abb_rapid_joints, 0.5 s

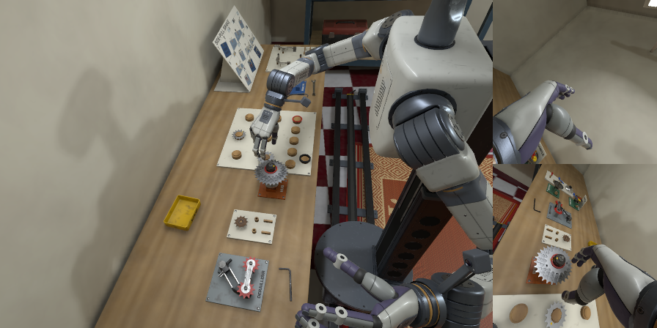R joints 49 34 -63 119 56 -68 6, 437 -7 152, 2 2 -100, 40 92 3, 63, tips 15 8 125, 24 86 126, 6 86 125, -10 40 65, -22 39 59. L joints -44 13 81 135 114 -22 29, 257 538 448, 95 -30 14, -24 -91 -35, 96, tips 15 12 123, 21 -106 124, 4 -106 125, -13 -107 122, -28 -104 102. Torso joints 778. Base. Camera 287 715 890, 21 -64 -74, -97 -21 -9
T_ROB_R: MoveAbsJ [48.5,34.4,-62.5,119.1,56.4,-67.9,5.6], vmax, fine, tool0;
T_ROB_R: g_MoveTo 63.0;
T_ROB_R: Set_thumb [14.9,8.0,124.7];
T_ROB_R: Set_index [23.8,85.9,125.5];
T_ROB_R: Set_middle [6.1,86.2,125.2];
T_ROB_R: Set_ring [-9.7,40.3,65.2];
T_ROB_R: Set_little [-21.6,39.3,58.9];
T_ROB_L: MoveAbsJ [-43.8,12.6,81.0,134.7,114.0,-22.3,29.3], vmax, fine, tool0;
T_ROB_L: g_MoveTo 96.0;
T_ROB_L: Set_thumb [15.0,12.0,123.1];
T_ROB_L: Set_index [21.1,-105.6,124.2];
T_ROB_L: Set_middle [4.0,-106.2,125.3];
T_ROB_L: Set_ring [-12.6,-106.9,121.5];
T_ROB_L: Set_little [-28.1,-104.4,102.2];
Set_torso [778.3];
Set_base [0.0,0.0,0.0];

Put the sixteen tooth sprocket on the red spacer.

T_ROB_R: MoveAbsJ [45.7,41.7,-63.5,102.4,81.5,-60.6,-40.7], vmax, fine, tool0;
T_ROB_R: g_MoveTo 73.5;
T_ROB_R: Set_thumb [14.9,2.3,124.7];
T_ROB_R: Set_index [23.9,91.4,125.6];
T_ROB_R: Set_middle [6.1,90.6,125.2];
T_ROB_R: Set_little [-21.4,39.4,58.9];
T_ROB_L: MoveAbsJ [-43.8,12.7,80.9,134.6,114.0,-22.3,29.2], vmax, fine, tool0;
Set_base [0.0,-0.1,0.0];
